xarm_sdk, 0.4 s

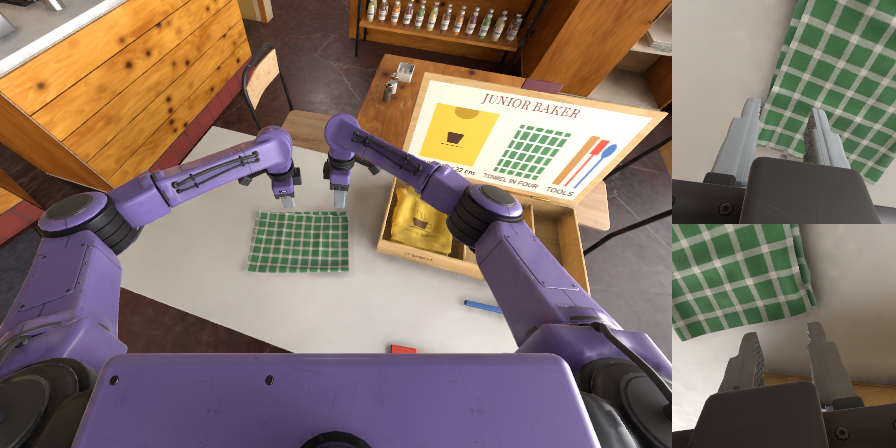R 554 -13 115, -16 1 -99, 98 -13 -16, 37. L 554 135 119, 9 1 -100, -99 -13 -9, 37. Base. Head 0 60. Camera 117 0 729, 50 0 -87, 0 -100 0
right.set_servo_cartesian([553.5, -13.4, 114.8, -170.5, 0.5, 82.6])
right.set_gripper_position(332)
left.set_servo_cartesian([553.9, 135.0, 118.7, -174.9, -0.2, -82.5])
left.set_gripper_position(335)
base.move(0.0, 0.0, 0.0)
head.move(0.0, 60.3)

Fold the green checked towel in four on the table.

right.set_servo_cartesian([493.9, -1.1, 111.5, -174.6, 1.4, 64.6])
left.set_servo_cartesian([553.3, 131.1, 111.9, -177.2, -0.5, -65.1])
head.move(0.0, 60.1)
